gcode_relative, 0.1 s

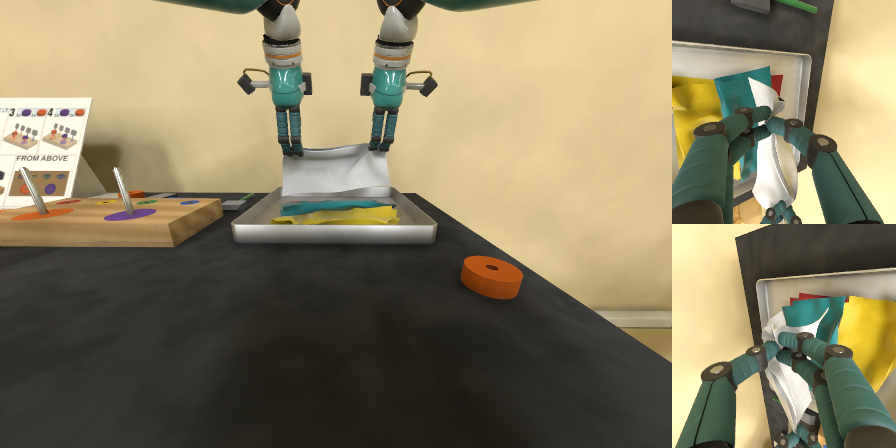R 700 -88 148, 51 1 -86, -86 0 -51, 0, tips 0 -14 143, 12 1 142, -12 -2 145. L 701 85 150, 51 1 -86, 86 -2 51, 0, tips 0 -9 140, 12 -21 145, -12 -21 145. Base. Head 0 20. Camera 192 0 155, 94 0 -34, 0 -100 0

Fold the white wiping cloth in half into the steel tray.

T1 G91 G1 X-2.2 Y-0.2 Z-5.5 A-0.2 B-0.2 C0.0 S0.4
T2 G91 G1 X-2.2 Y-0.2 Z-3.4
